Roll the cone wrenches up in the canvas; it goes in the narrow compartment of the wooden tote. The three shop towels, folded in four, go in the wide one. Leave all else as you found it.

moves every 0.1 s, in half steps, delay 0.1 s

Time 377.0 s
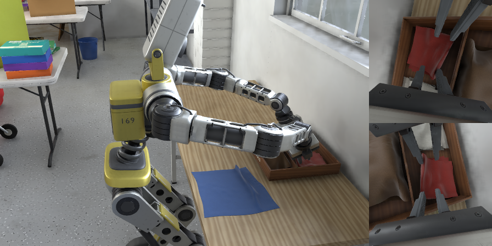C527 R619701558530585544590460515025e560634480 L619701580542588479409540485029e537644632

R492474496 L485476498499500504500
R489470493499500504500 L483470499500500506500
R486466490498500507503 L479466500500500506500
R487460485495502510500 L475460499500500508500
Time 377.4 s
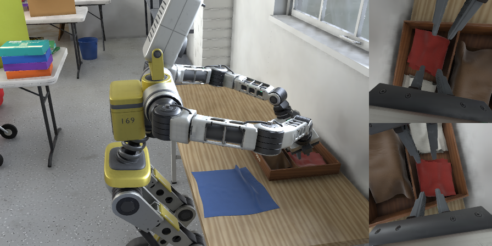C527 R617695557526586544592464515028e560631477 L615695580539590479408536485029e536641635

R484456482493502511500 L475456499500500513503
R480454477491502511500 L473450500500498515500
R480452475491502513504 L471450501500498515500e504464505
R480450477491502513500 L471448503500500515500
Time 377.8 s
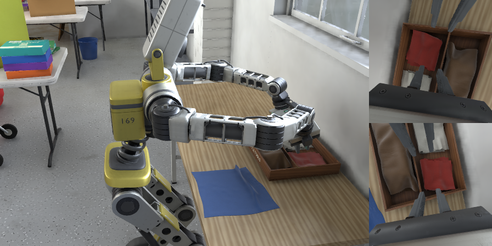C527 R613685552520590538595473516032e559625475 L609685580530593479405527484032e536635637

R481452479491502513500 L473452502500500515500
R488470487494500508500 L483470499
R496490495497500503500
hold
